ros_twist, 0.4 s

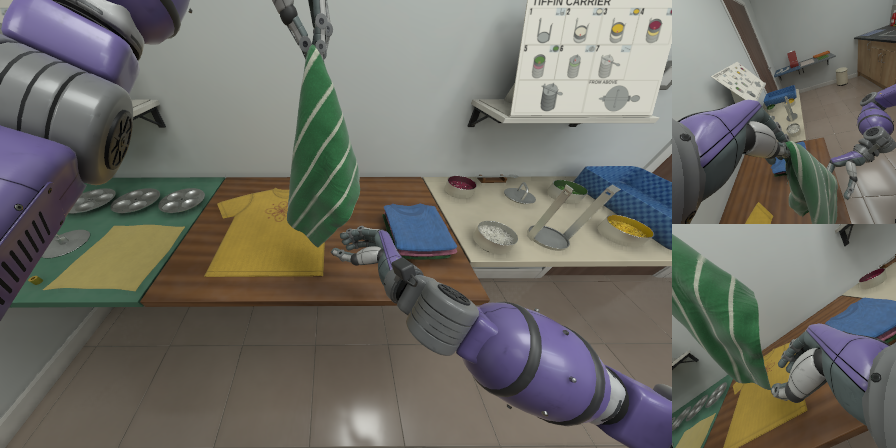R 479 -13 990, 41 85 -34, 90 -43 0, 27, tips 15 26 125, 21 68 125, 4 68 125, -12 69 122. L 555 34 1294, -20 -23 -95, -28 94 -17, 0, tips 14 -47 124, 21 -54 126, 3 -49 126, -12 -47 122. Base. Head 0 42. Camera 166 0 1331, 74 0 -67, 0 -100 0

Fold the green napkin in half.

right_twist: {linear: {x: 0.000, y: 0.000, z: 0.000}, angular: {x: 0.00, y: 0.00, z: 0.00}}
right_gripper: {position: 0.028}
right_thumb: {thumb_x: 0.000, thumb_y: 0.000, thumb_z: 0.000}
right_index: {index_x: 0.000, index_y: 0.000, index_z: 0.000}
right_middle: {middle_x: 0.000, middle_y: 0.000, middle_z: 0.000}
right_ring: {ring_x: 0.000, ring_y: 0.000, ring_z: 0.000}
left_twist: {linear: {x: 0.000, y: 0.000, z: 0.000}, angular: {x: 0.00, y: 0.00, z: 0.00}}
left_gripper: {position: 0.000}
left_thumb: {thumb_x: 0.000, thumb_y: 0.000, thumb_z: 0.000}
left_index: {index_x: 0.000, index_y: 0.000, index_z: 0.000}
left_middle: {middle_x: 0.000, middle_y: 0.000, middle_z: 0.000}
left_ring: {ring_x: 0.000, ring_y: 0.000, ring_z: 0.000}
cmd_vel: {linear: {x: 0.000, y: 0.000}, angular: {z: 0.000}}
head: {pan: 0.00, tilt: 0.00}
